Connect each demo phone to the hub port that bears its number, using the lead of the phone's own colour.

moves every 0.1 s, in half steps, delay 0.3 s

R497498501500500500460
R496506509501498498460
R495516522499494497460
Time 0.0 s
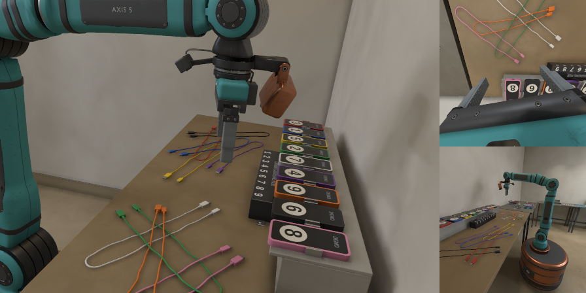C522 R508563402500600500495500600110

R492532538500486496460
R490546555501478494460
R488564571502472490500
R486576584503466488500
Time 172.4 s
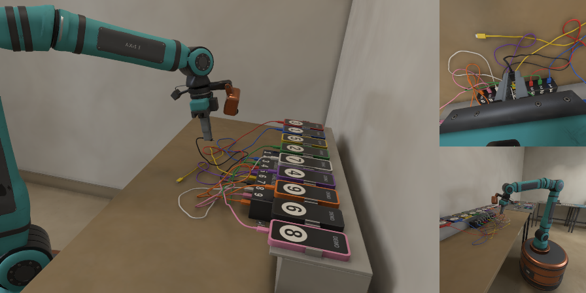C522 R501598504524597496519499598011

hold
hold
R499496482
R501496463
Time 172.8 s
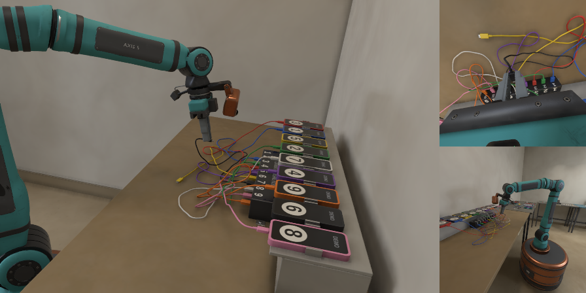C522 R500598503524597495521500598011

R504496438
R505496421
R505496401
R505494386
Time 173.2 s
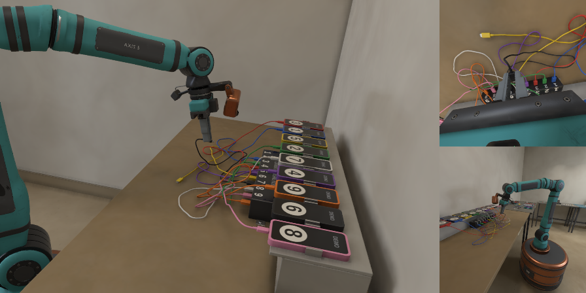C522 R501598501523597495520500598011

R506494375
R508496372
R508496372
R508496370
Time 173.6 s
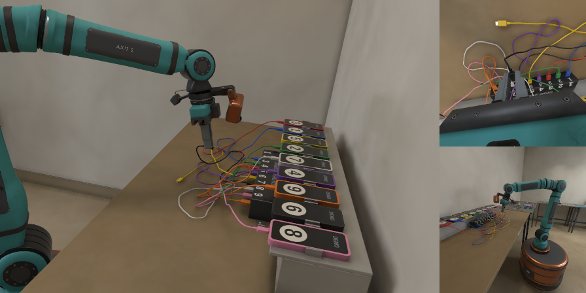C522 R502598485523597495520500598011

R510494371
R515496371
R525498373
R536500378
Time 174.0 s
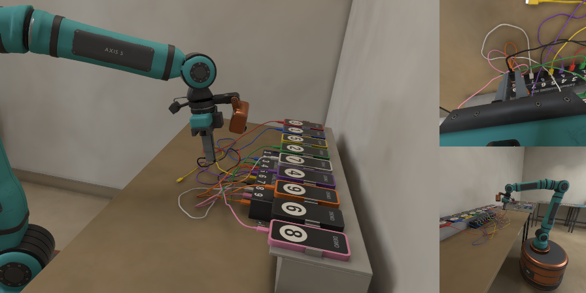C522 R504597463523597496520499598011

R555504389
R570508400
R581512418498502499500
R580516435
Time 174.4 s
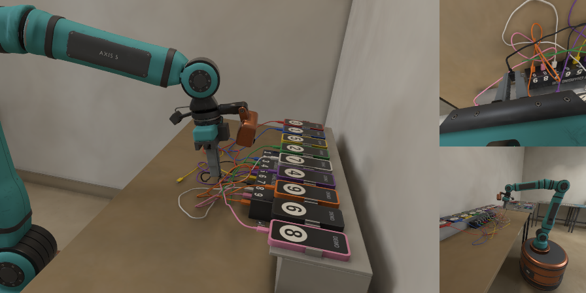C522 R508597441523597496520499598011

R573516454
R562516471
R548514482
R535512490
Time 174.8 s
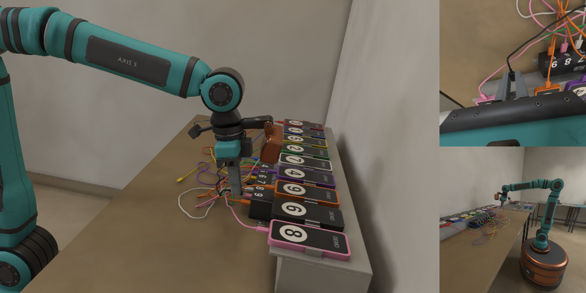C522 R521599426523597495521500598011

R520504494
hold
R500498500
hold
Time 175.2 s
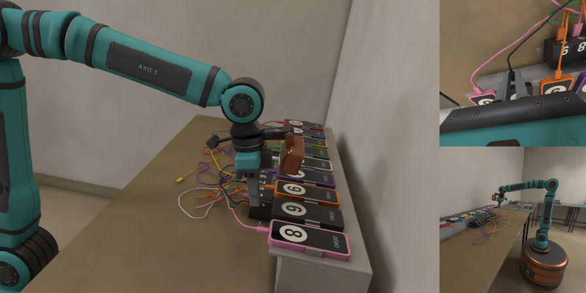C522 R531602422523597495521500598011

hold
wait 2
R498498504
hold
hold
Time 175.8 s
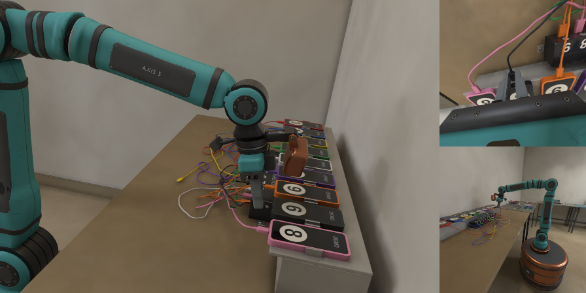C522 R532603421524597495521500598011

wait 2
R500498500
R503498497
R508498497501498498500
R508498497
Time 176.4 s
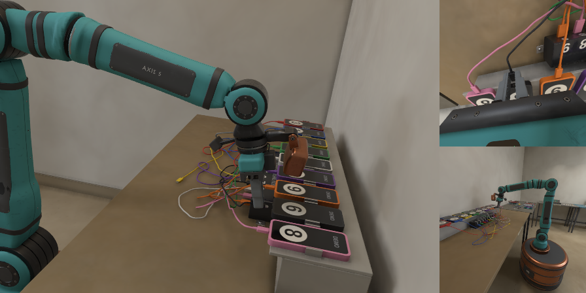C522 R532603422524597495521500598011

R507498499
R507498499
R509498500
R497498501
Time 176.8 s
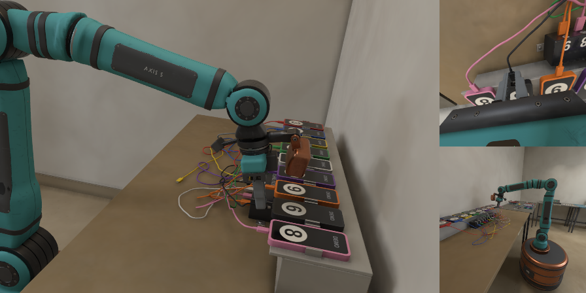C522 R534603421524597495521500598011

hold
hold
hold
hold
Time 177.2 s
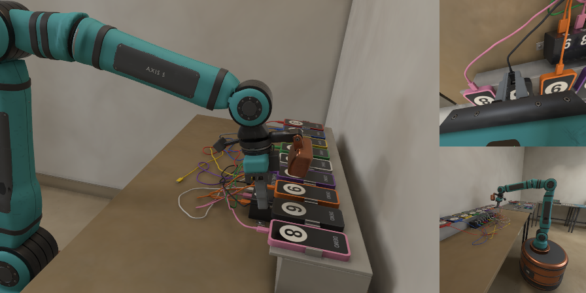C522 R534603421524597495520500598011

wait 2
R502498501
R507500499499500502500
R510500498
R512500497
R514500498
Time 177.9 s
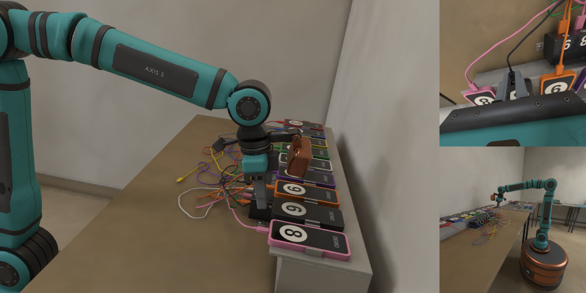C522 R534603421524597495520500598011

R517500497
R517500497
R500500500499500497500
hold
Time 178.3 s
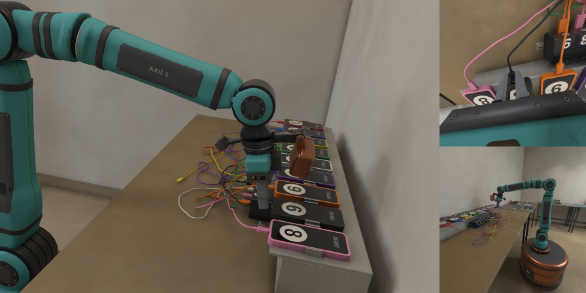C522 R535603421522597495520500598011

hold
hold
hold
hold
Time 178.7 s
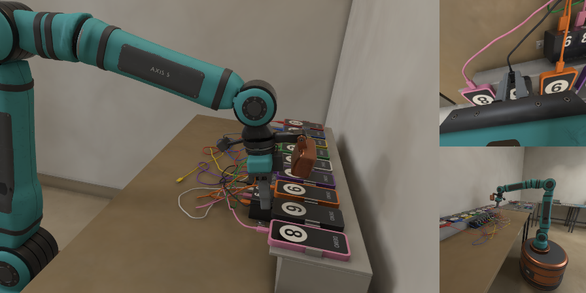C522 R536603421523597495521500598011

R497496501500500500500
hold
hold
hold
R497498501
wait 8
R497498501500500500510
hold
hold
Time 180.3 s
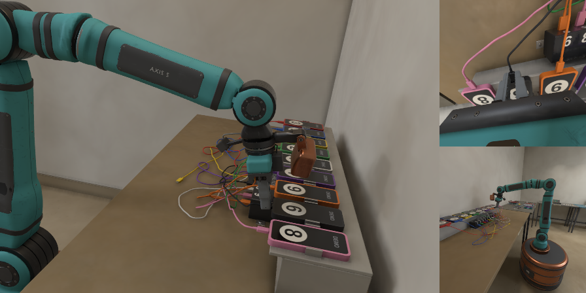C522 R536603421524597495521500598011

hold
R495490502
R488476503498502499500
R476462515498510499500
R464458536499522497500
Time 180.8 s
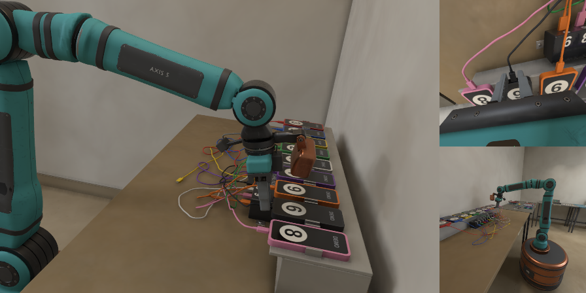C522 R536603421523597495521500598021

R450466561501536498505
R439476582500548500500
R430488596500558500500
R427496603500562500500
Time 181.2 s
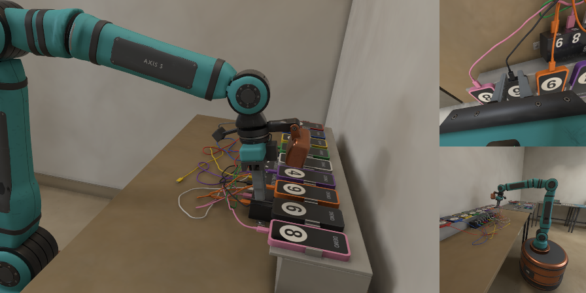C522 R532597424524597493528500596021

R426502605500564500500
R426502605500564500500
R425504607500566500500
R425502607500566500500
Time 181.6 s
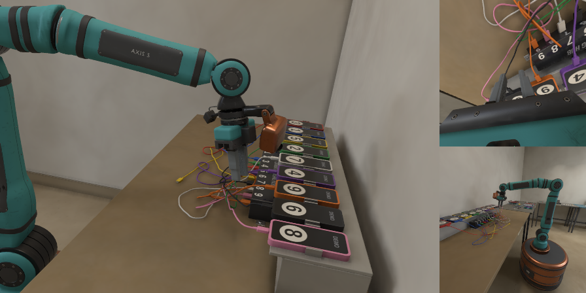C522 R520596441520597485559500581026

R425504609500566500500
R426504609500566500500
R425504609500566500500
R425504609502566501500
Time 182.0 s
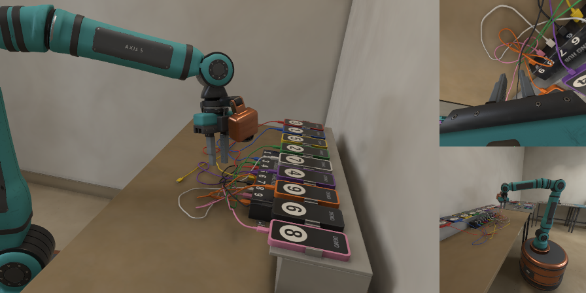C522 R507597459513597478585500552026

R425510609502566501500
R427516608501566503500
R436532594501564503500
R450552572501558503500
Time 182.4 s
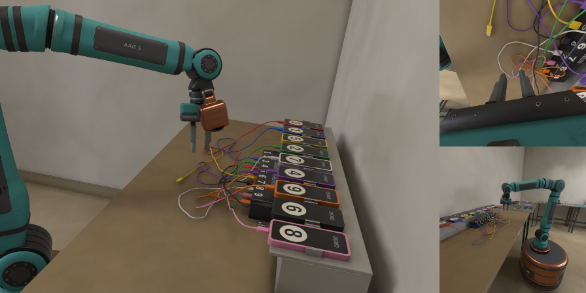C522 R494597478505596474599499515026

R469566543502550501500
R484570521502542501500
R495562506502532501500
R497548501501522503500
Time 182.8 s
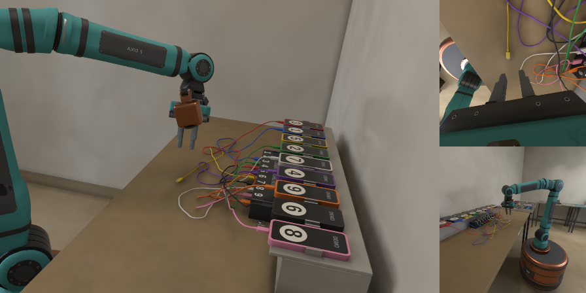C522 R484604493495596474598500478026

R498530499500512500500
R498516499
R498504499500502500500
hold
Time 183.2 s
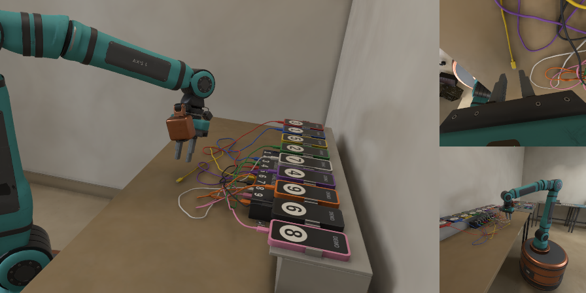C522 R483614495489596476592500460026

hold
hold
hold
hold
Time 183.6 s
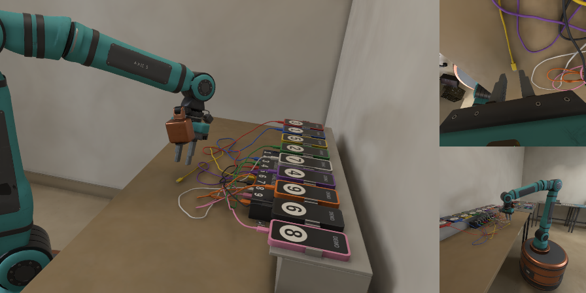C522 R483616495489596476591500459026

R499498497
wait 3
R498514495
R497532492503502499500
R497550488
R496556485
R495550487
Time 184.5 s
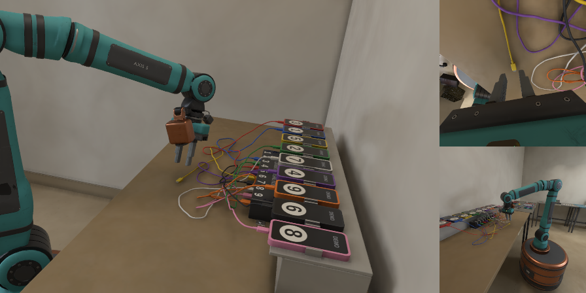C522 R483617494489596476591500459026

R494538489
R496520494
hold
hold
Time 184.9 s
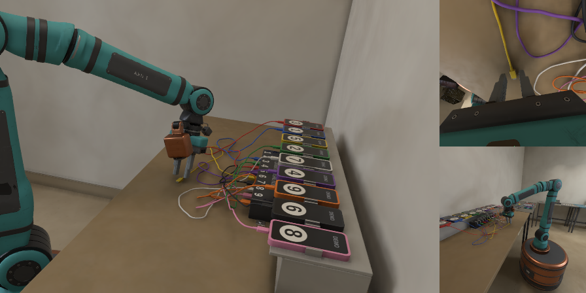C522 R483627492489597477591501458026

R498498499501500498474
hold
hold
hold
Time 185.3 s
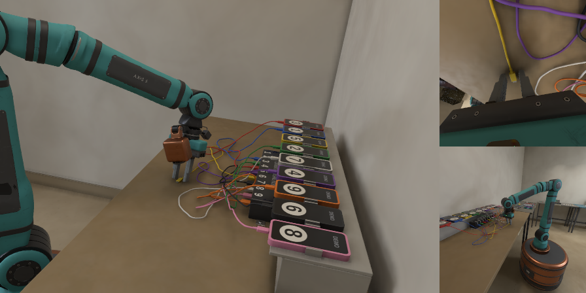C522 R482629491489597477591500458023

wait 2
R498482499
R498462499500496500500
R498436499500484500500
R500416500499472502500
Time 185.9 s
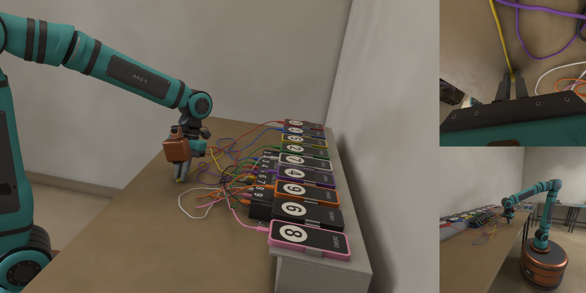C522 R482628491489597477591500458011

R507396503500456500500
R518386513498446499500
R541390530498438499500
R564408549498436499500
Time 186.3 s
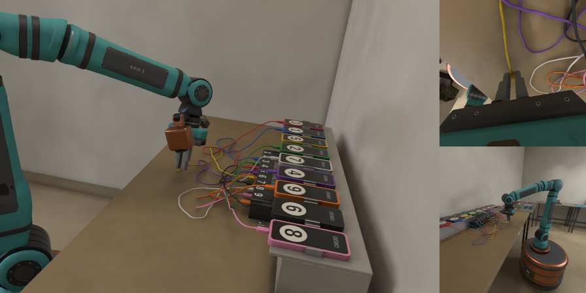C522 R482617492491597476595500468011

R587438564500434500500
R601464572500434500500
R608484577500432500500
R609494580501432498500
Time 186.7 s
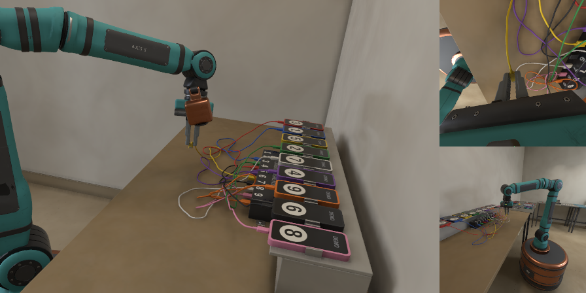C522 R490600497501597474600500504011

R609498580501432498500
R611500581501434498500
R611500581501434498500
R611500579501434498500
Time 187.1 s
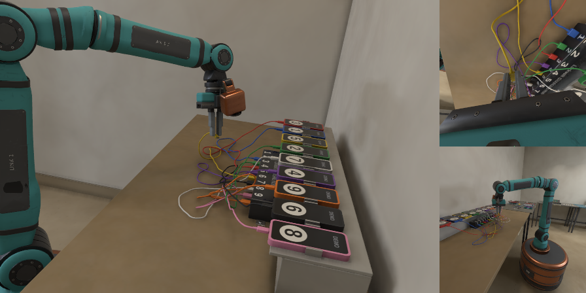C522 R509597511511597476590501543011

R612500577502432496500
R612504573502434496500
R607508564501438498500
R600514550501444498500
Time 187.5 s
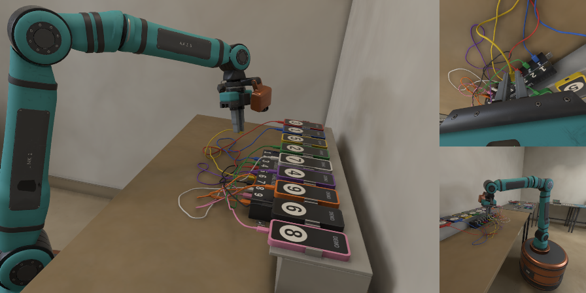C522 R528597525519596482566501575011

R587520531501454498500
R571522512501464498500
R553520500501476498500
R537518495501486498500
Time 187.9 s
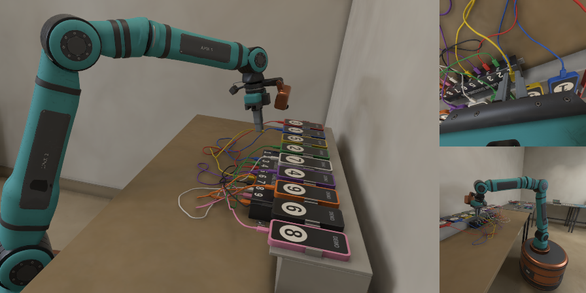C522 R546599536525596490535501594011

R520510494
hold
hold
hold
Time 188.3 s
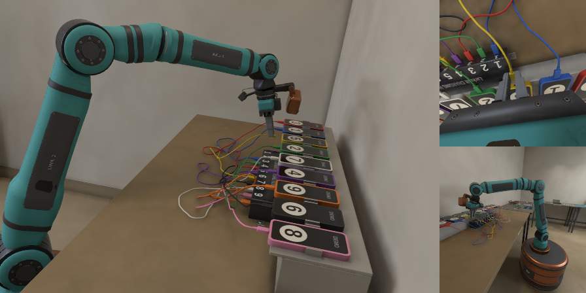C522 R555602537526596494521501598011

hold
R503498497
R508498497502500501500
R511498496
R511496496
R509496495
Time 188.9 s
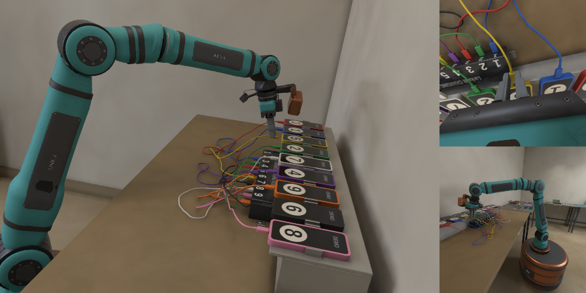C522 R557603537527596494521500598011

R509496495
R511498496
R512498497
R515498496
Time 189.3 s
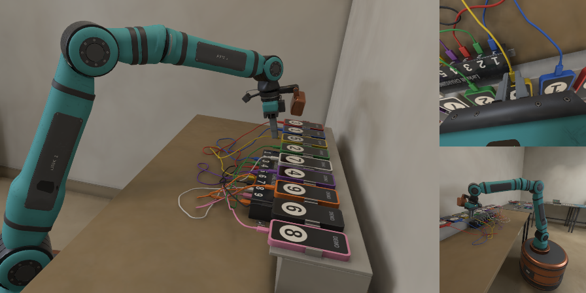C522 R559603536526596495521500598011

R516498494
hold
hold
R503498497
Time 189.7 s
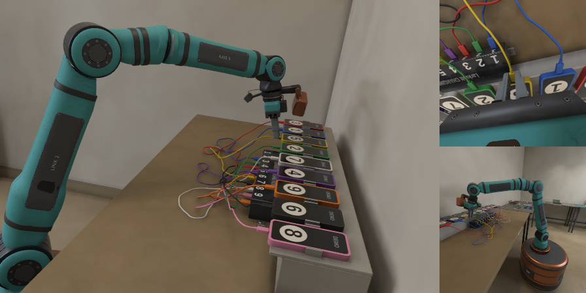C522 R560603536525597494521500598011

R498498499500500496510
hold
hold
hold
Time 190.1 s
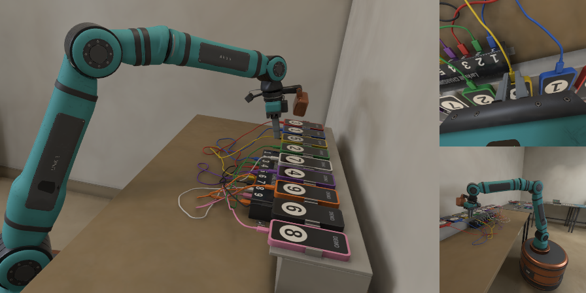C522 R560603536525597495521500598013

R496492498
R492480499
R485462500
R470438498499500497500
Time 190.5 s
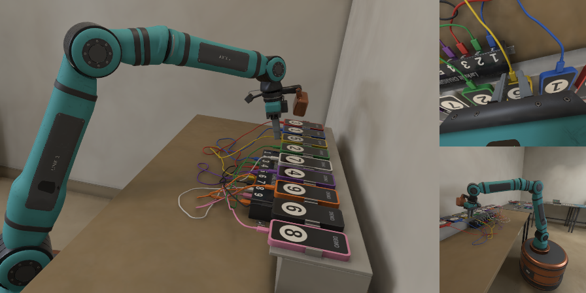C522 R560603536526596495521500598021

R454422495498500495539
R433412487499500493500
R414410481498500490500
R400410474497500488500
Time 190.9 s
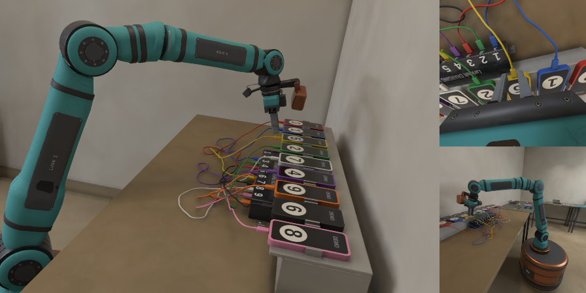C522 R557596536527596494521500598021

R393416474498500486500
R398424474497500488500
R405432472498500490500
R419442476499500493500
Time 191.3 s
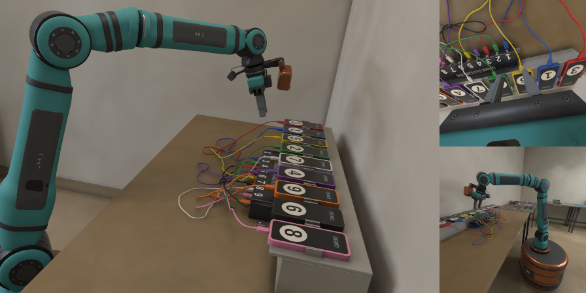C522 R543581533533594493521500598051

R430452479499500493500
R448462485
R461472489500500496500
R477482492499500497500
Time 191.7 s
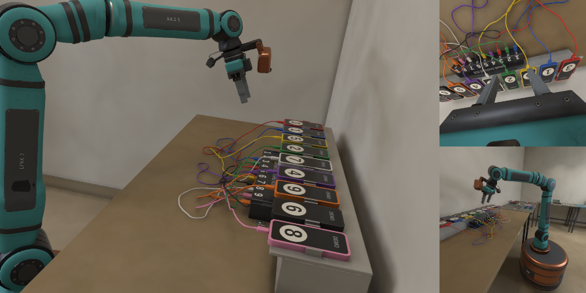C522 R527570528539592492521500598060

R489490495
hold
hold
hold
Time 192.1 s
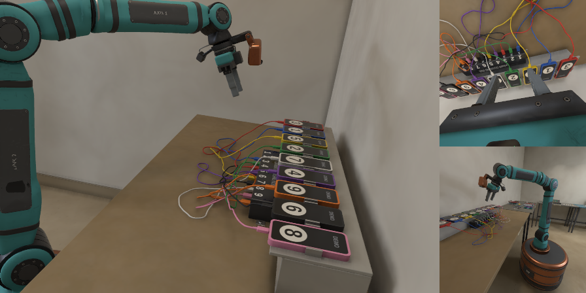C522 R521566527541591491521500598060

hold
hold
hold
hold
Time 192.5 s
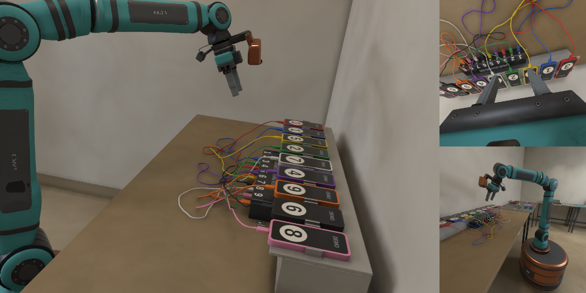C522 R521566527541591491521500598060

hold
hold
hold
hold
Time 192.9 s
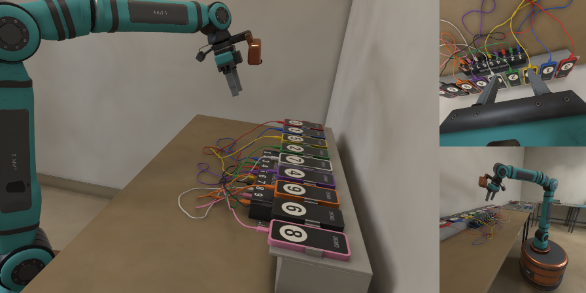C522 R521566527541591491521500598060

done
